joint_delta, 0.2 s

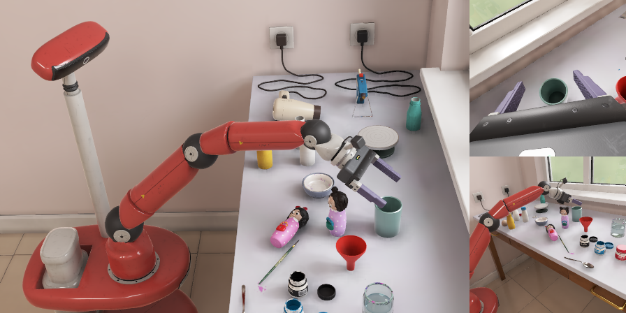R joints -4 40 -37 42 18 44 -172, 815 -186 891, 78 -37 -51, -44 -90 -3, 97. Torso joints 186. Camera 617 -1492 1942, -11 81 -58, 99 7 -8

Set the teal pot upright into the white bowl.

R506500505504504491494500
